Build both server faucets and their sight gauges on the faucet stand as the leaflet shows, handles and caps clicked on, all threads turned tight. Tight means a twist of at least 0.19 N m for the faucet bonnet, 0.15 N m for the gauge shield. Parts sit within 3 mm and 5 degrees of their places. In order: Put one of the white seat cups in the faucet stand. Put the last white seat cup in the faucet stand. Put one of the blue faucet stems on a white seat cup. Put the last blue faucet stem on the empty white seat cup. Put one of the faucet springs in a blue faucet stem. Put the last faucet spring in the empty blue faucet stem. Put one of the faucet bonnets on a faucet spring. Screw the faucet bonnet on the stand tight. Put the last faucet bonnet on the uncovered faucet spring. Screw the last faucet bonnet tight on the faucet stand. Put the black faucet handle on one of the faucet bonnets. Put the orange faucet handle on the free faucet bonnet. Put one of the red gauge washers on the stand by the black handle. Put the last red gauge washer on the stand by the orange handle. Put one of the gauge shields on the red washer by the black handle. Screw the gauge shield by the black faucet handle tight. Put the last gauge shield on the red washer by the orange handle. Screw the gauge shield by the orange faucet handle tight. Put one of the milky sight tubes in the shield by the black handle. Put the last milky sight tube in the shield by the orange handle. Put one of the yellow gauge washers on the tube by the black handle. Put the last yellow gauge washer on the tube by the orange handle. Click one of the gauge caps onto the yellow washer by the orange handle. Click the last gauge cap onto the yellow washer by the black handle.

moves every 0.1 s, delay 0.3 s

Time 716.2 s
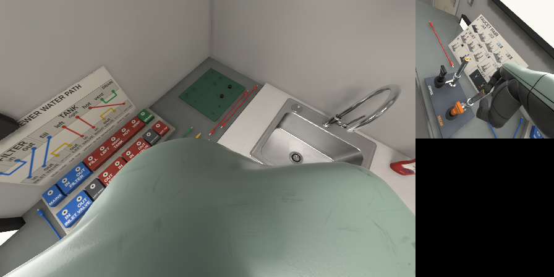C566 R332635138499600499401499511006t523538629i524574630m508553589r487549580e427606189

hold
R500506500i499503503
hold
hold
R501504499501500498500
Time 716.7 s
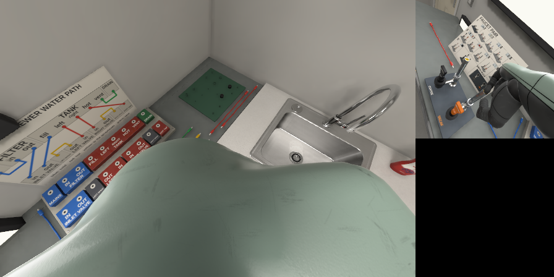C565 R332635139499600499401499510006t523538629i524574630m508553589r487549580e427606190

R501500500
R500495500501500498500i499503503
R499491501i499503502
R499490502i500501500
R500493502i501498498
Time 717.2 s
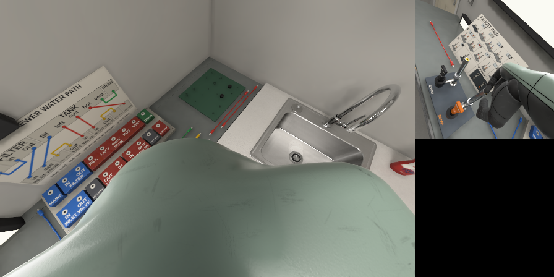C565 R332634139501600500401501510007t523538629i523575632m508553589r487549580e427605190

R501496501
Ri500498498
R500500500i500499499
hold
R500499500
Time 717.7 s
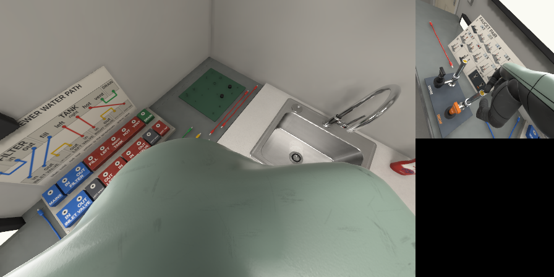C565 R332631139501600500401501511007t523538629i524575631m508553589r487549580e426603189

R497493500500501501500
R493487500500501502500
R491488500
R492492500
R495496500
hold
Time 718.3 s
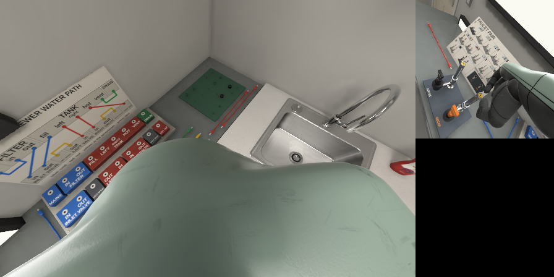C565 R331628139500600501401500511006t523538629i524575631m508553589r487549580e425601189

hold
hold
hold
hold
Rt515505503i499506503m499499505r500499502
Rt541525499i498543511m498511536r500499519
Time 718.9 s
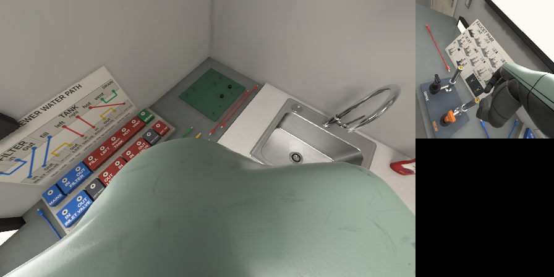C565 R328626139500600501401500511006t523538629i524575631m508553589r487549580e424598189

Rt553546486i504577500m495562560r496531556
Rt540561469i511577485m497615536r492593554
Rt509561461i510546479m500611496r492616517
Rt491543469i507516488r496585483
Rt495519482i503509492
Rt495502499i498494507m500499500r500511491
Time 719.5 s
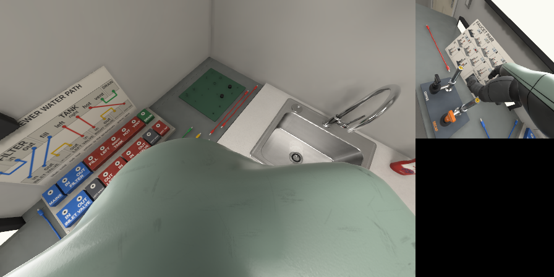C565 R328626139500600501401500511032t580581618i527649634m504615652r482582639e424598189

Rt496482512i490457528m499455522r501477514
Rt485465518i489418533m500398507r504420518
Rt472452511i494411518m502390464r507387479
Rt462451497i500435500m503429444r507416444
Rt471466494i501469495r504465443
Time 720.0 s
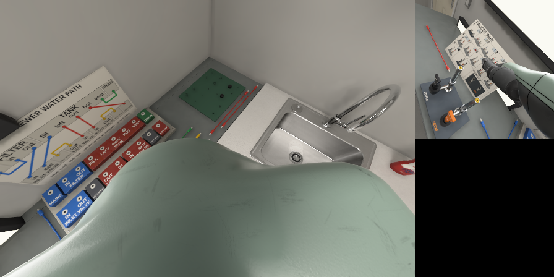C565 R328626139500600501401500511023t572617594i529654633m505664638r478663627e424598189

Rt485484494i500489497
Rt495496497m500499493
Rt498497497i500497499m500500495
R502503499499499500500t498498499
R504506498t497498499i500498500
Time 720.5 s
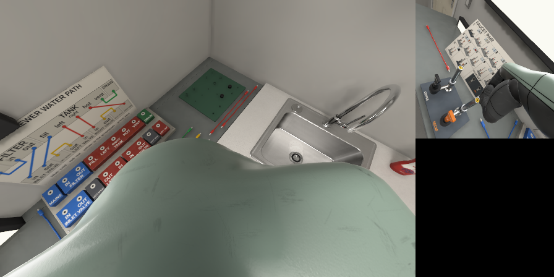C565 R328626139500600501401500511000t531556599i523561650m508552595r487549582e424598189

R503506499i500498500
R502505499
Ri500499500
Ri500501500
hold
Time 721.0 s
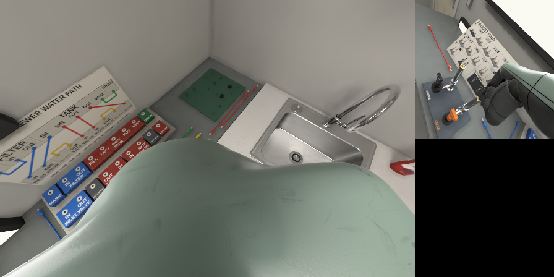C565 R329628138500600500401500510000t527553597i523558649m508552590r487549580e425600189

R500500501
Ri500499500
Ri500498500
R499500501i500499500
R498502502i500501500
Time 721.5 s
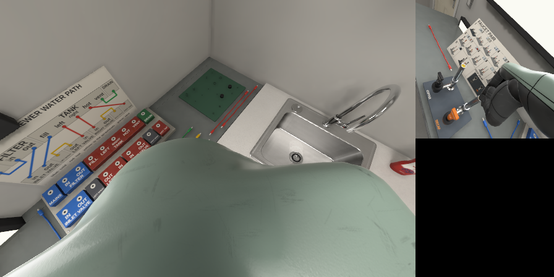C565 R329629138500600500401500511000t527553597i523558649m508552590r487549580e425600189

R497503502
R497504502
R498503501i500502501
R500503500
R501503500
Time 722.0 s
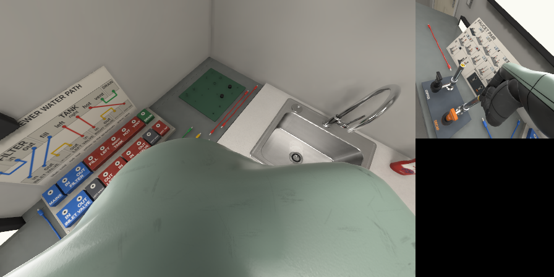C565 R328630139500600500401500511000t527552597i523556649m508552590r487549580e424600189

R501504500501500499500
R501505500
R500506500i499501500
hold
R501505500i499502501
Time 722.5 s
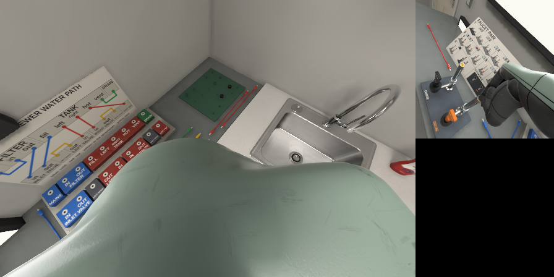C565 R328631139500600500401500511000t527553597i524557649m508552590r487549580e424600189

Ri499503501
hold
R501504500
R501501500i499503501
R501496501
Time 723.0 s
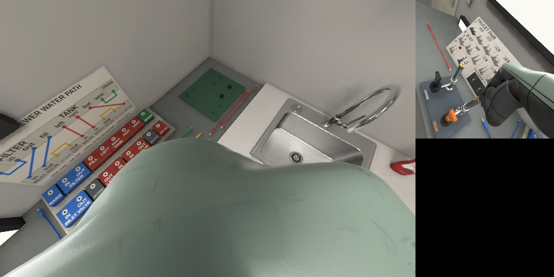C565 R328631139500600500401500511000t527553597i523557649m508552590r487549580e424600189

R501491503
R500489504i499500500
R501491504i500498499
R501495503
hold
Ri500499500
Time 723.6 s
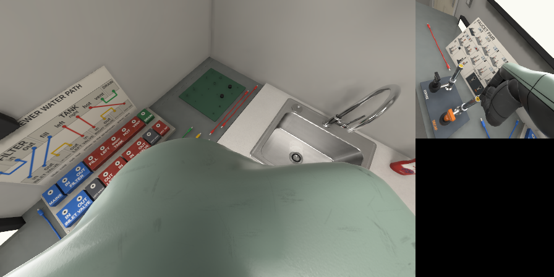C565 R328628140501600500401500511000t527553597i523560650m508552590r487549580e424599189

Ri500498500
Ri500499500
Rt500500502i499503501
Rt500500514i498519504
Rt497484541i497535505
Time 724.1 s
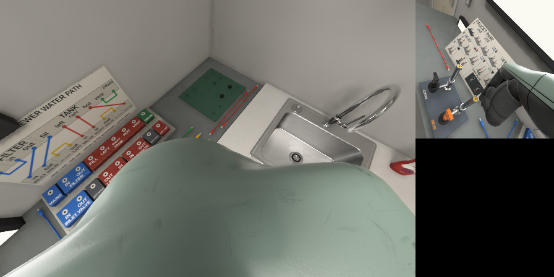C565 R328627141501600501401501511000t527553597i523557649m508552590r487549580e424599190

Rt493452549i497556500
Rt494440533
Rt497454510i500526496
Rt499478499i500514496
hold
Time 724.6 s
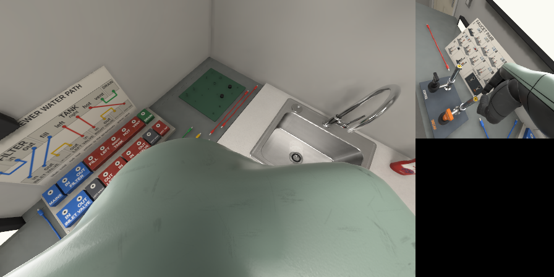C565 R328627141501600501401501511017t523536638i520592654m508552590r487549580e424599190

Rt500496499
Rt500498499
hold
R503499506500501501500t500503501i500497500
R508498516501503501500t500507501i500494500
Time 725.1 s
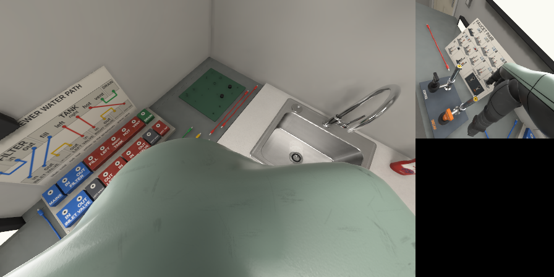C565 R328627141501600501401501511079t520489648i520621650m508552590r487549580e424599190

R513500528501506501500t500510501i500492500
R518503538502509502500t500511500i500493499
R522507547503511503500t500510500i500492500
R525509553504512503500t500510500i500491500
R528510558504513503500t500510500i500490500
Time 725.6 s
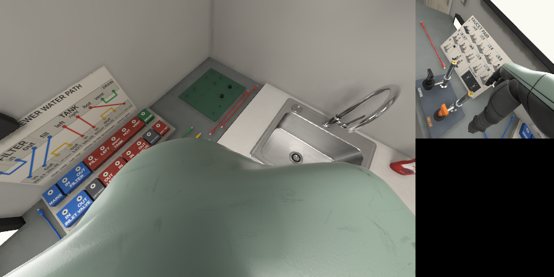C565 R331626148499600501401499515069t520495649i520613651m508552590r487549580e426606192

R530510563505515503500t500511500i500490500
R532511567505516503500t500511500i500490500
R533512569505516503500t500510500i500490500
R533512569505516504500t500510500i500490500
R532511569506517504500t500509500i500494500
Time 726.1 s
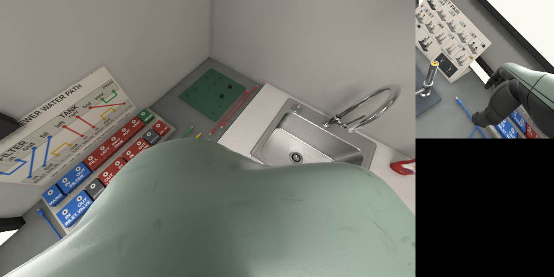C565 R346631177493599508408490538045t520511649i520599650m508552590r487549580e437628204

R533511569506517503500t499508500i500494500
R533512569505516503500t500502499i500494499m500500499r500500499
R533512569505516504500t500499500i500498500m500501500
R535511568505517504500t500501500
R536511567506517503500t500503500i500497500m499500500
